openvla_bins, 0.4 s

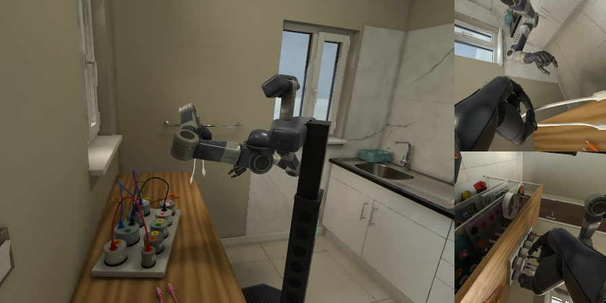R 25 137 1522, -83 55 -14, 33 27 -91, 24, tips 15 20 124, 15 74 126, 7 44 74, -10 40 66, -21 39 60. L -138 -30 1354, -29 74 60, -86 8 -50, 0, tips 17 -39 108, 19 -54 109, 7 -46 61, -10 -43 55, -22 -43 50. Base. Camera 1504, 6 -96 -26

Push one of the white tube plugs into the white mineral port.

128 128 128 128 128 128 64 128 128 128 128 128 128 128 128 128 128 128 128 128 128 128 128 128 128 128 128 128 0 128 128 128 128 128 128 128 128 129 128 128 128 128 129 129 128 128 128
